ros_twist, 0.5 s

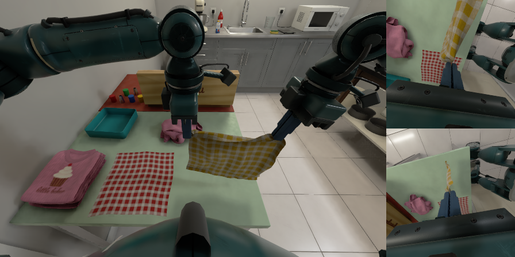R 367 -208 1092, 0 21 -98, -100 1 0, 2. L 373 14 1092, 0 -1 -100, -100 1 0, 2. Base. Head 0 43. Camera 112 0 1349, 73 0 -68, 0 -100 0

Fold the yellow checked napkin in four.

right_twist: {linear: {x: 0.000, y: 0.000, z: 0.000}, angular: {x: 0.00, y: 0.00, z: 0.00}}
right_gripper: {position: 0.000}
left_twist: {linear: {x: 0.000, y: 0.000, z: 0.000}, angular: {x: 0.00, y: 0.00, z: 0.00}}
left_gripper: {position: 0.001}
cmd_vel: {linear: {x: 0.000, y: 0.000}, angular: {z: 0.000}}
head: {pan: 0.00, tilt: 0.00}
